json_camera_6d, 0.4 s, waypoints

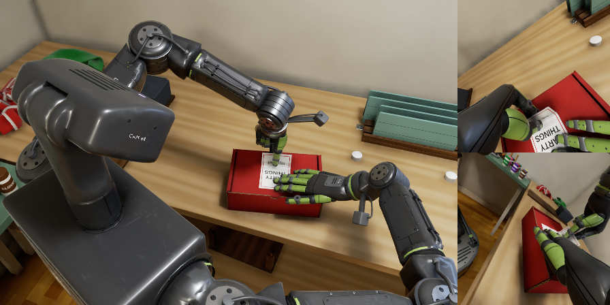R 205 142 955, -14 62 77, -86 -46 22, 31, tips 55 104 74, 27 144 96, 5 156 98, -17 146 97, -40 123 85. L 122 17 1001, 0 84 54, -9 54 -84, 0, tips 16 -38 125, 24 -50 125, 6 -52 126, -10 -43 56, -22 -42 51. Base. Camera 1618, -2 -71 -71
{"right": {"position": [0.205, 0.142, 0.955], "rotation": [-0.491, 0.629, -0.603, -0.859, -0.464, 0.215], "gripper": 0.031, "thumb": [0.055, 0.104, 0.074], "index": [0.027, 0.144, 0.096], "middle": [0.005, 0.156, 0.098], "ring": [-0.017, 0.146, 0.097], "little": [-0.040, 0.123, 0.085]}, "left": {"position": [0.122, 0.017, 1.001], "rotation": [0.996, 0.049, -0.071, -0.087, 0.542, -0.836], "gripper": 0.000, "thumb": [0.016, -0.038, 0.125], "index": [0.024, -0.050, 0.125], "middle": [0.006, -0.052, 0.126], "ring": [-0.010, -0.043, 0.056], "little": [-0.022, -0.042, 0.051]}, "base": [0.000, 0.000, 0.000]}

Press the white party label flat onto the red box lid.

{"right": {"position": [0.205, 0.145, 0.956], "rotation": [-0.489, 0.627, -0.607, -0.862, -0.455, 0.225], "gripper": 0.015, "thumb": [0.056, 0.103, 0.074], "index": [0.026, 0.144, 0.096], "middle": [0.003, 0.143, 0.112], "ring": [-0.017, 0.145, 0.097], "little": [-0.040, 0.123, 0.085]}, "left": {"position": [0.125, 0.012, 1.001], "rotation": [0.993, 0.066, -0.098, -0.118, 0.542, -0.832], "gripper": 0.030, "thumb": [0.016, -0.025, 0.124], "index": [0.024, -0.075, 0.123], "middle": [0.006, -0.067, 0.125], "ring": [-0.010, -0.041, 0.062], "little": [-0.022, -0.040, 0.055]}, "base": [0.000, 0.000, 0.000]}
